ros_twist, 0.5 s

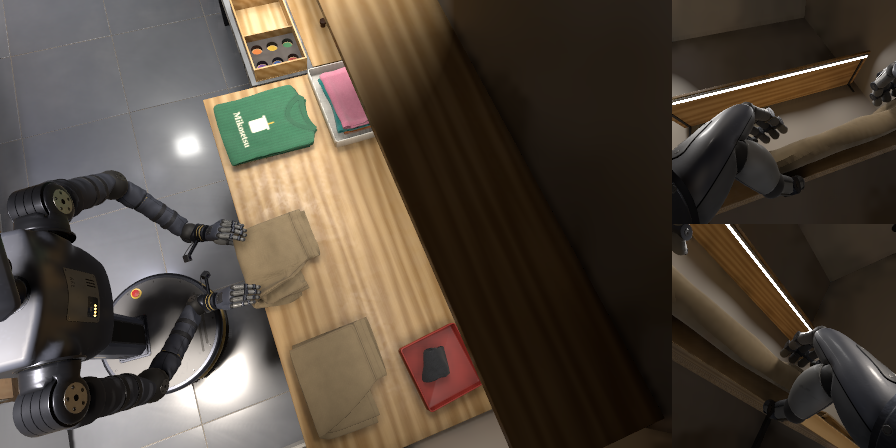R 485 -24 768, 97 -17 -18, 19 1 98, 62, tips 15 8 124, 21 86 125, 4 86 125, -12 86 121, -27 88 109. L 472 162 769, 88 -46 -16, -19 -2 -98, 62, tips 15 -8 125, 21 -86 125, 4 -86 125, -13 -86 121, -28 -88 109. Base. Camera 598 -270 2136, 15 29 -95, 96 -26 7

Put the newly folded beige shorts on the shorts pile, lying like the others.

right_twist: {linear: {x: 0.006, y: 0.001, z: 0.000}, angular: {x: 0.00, y: 0.02, z: 0.00}}
right_gripper: {position: 0.033}
right_thumb: {thumb_x: 0.001, thumb_y: 0.030, thumb_z: -0.003}
right_index: {index_x: 0.000, index_y: -0.020, index_z: -0.001}
right_middle: {middle_x: 0.000, middle_y: -0.013, middle_z: -0.001}
right_ring: {ring_x: 0.000, ring_y: -0.016, ring_z: 0.000}
right_little: {little_x: -0.001, little_y: -0.016, little_z: 0.000}
left_twist: {linear: {x: 0.005, y: 0.002, z: 0.000}, angular: {x: -0.01, y: 0.01, z: 0.00}}
left_gripper: {position: 0.028}
left_thumb: {thumb_x: 0.005, thumb_y: -0.054, thumb_z: -0.008}
left_index: {index_x: 0.000, index_y: 0.031, index_z: -0.003}
left_middle: {middle_x: 0.000, middle_y: 0.019, middle_z: -0.002}
left_ring: {ring_x: 0.000, ring_y: 0.014, ring_z: 0.000}
left_little: {little_x: 0.000, little_y: 0.017, little_z: 0.000}
cmd_vel: {linear: {x: 0.000, y: 0.000}, angular: {z: 0.000}}
